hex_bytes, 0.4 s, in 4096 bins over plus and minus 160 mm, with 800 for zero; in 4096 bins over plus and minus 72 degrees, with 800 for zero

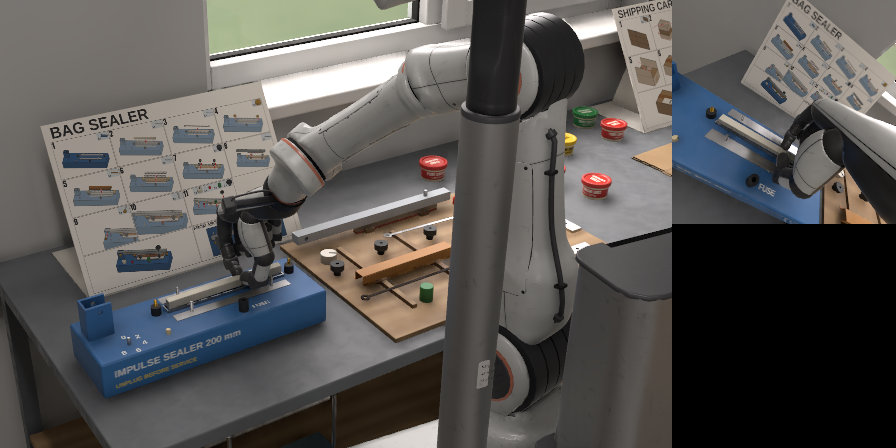R -141 815 1348, -5 100 -3, -55 0 84, 0, tips 24 52 154, 27 79 157, 9 64 89, -14 61 79, -31 60 72. Base. Camera 887, 0 47 88, 100 -1 0

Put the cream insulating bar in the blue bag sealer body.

8047F884B80B801801FFF8007F680C7FE81380C800800800800800800800800800800800800
